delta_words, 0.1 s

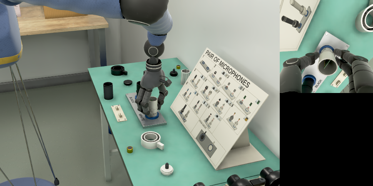R 49 728 1199, -1 100 0, -73 -1 -69, 43, tips 0 -33 177, 15 32 178, -15 32 178. Base. Camera 1576, 0 48 88, 100 0 0

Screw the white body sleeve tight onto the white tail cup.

R left 1 away 1 ccw 24t500500500i500500500m500500500
